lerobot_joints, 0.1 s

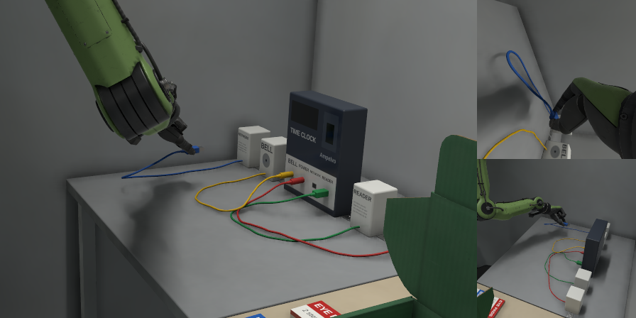R joints -18 31 105 -32 -20, 449 -369 91, 40 -58 -71, 85 52 6, 6, tips 14 31 124, 16 59 125, 7 45 64, -10 42 57. Torso joints 827. Base. Camera -923 -533 484, 96 3 -29, 5 -100 4
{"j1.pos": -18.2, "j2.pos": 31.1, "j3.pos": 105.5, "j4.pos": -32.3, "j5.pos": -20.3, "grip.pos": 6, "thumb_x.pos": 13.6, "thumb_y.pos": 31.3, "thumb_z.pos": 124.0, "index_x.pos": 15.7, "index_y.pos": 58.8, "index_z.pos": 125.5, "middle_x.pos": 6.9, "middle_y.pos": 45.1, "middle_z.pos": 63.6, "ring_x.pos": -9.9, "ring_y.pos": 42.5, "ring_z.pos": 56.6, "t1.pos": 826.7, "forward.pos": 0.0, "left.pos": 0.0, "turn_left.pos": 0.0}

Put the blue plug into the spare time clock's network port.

{"j1.pos": -18.2, "j2.pos": 31.0, "j3.pos": 105.5, "j4.pos": -32.3, "j5.pos": -20.4, "grip.pos": 0, "thumb_x.pos": 15.1, "thumb_y.pos": 39.3, "thumb_z.pos": 121.9, "index_x.pos": 17.0, "index_y.pos": 50.5, "index_z.pos": 122.6, "middle_x.pos": 6.8, "middle_y.pos": 45.2, "middle_z.pos": 63.6, "ring_x.pos": -9.9, "ring_y.pos": 41.7, "ring_z.pos": 56.7, "t1.pos": 826.7, "forward.pos": -1.1, "left.pos": 0.0, "turn_left.pos": 0.7}
